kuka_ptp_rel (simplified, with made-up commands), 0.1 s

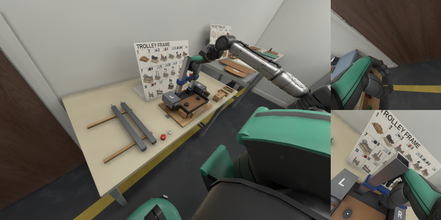R joints 103 103 -80 102 92 -62 0, 470 -533 934, 1 -1 -100, 100 0 1, 28, tips 15 26 124, 23 68 126, 6 69 126, -10 41 63, -22 40 57. L joints -34 61 72 127 65 -86 33, 391 497 929, 0 0 -100, -90 -44 0, 31, tips 15 -24 125, 24 -70 125, 6 -70 125, -10 -40 66, -21 -39 60. Torso joints 157. Base. Head -42 34. Camera 169 -59 1200, 46 -55 -69, -65 -74 16

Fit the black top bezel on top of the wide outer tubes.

R: PTP_REL {A1 0.20, A2 -0.20, A3 0.62, A4 -0.19, A5 0.08, A6 -0.82, A7 0.03}
L: GRIP(30.8)
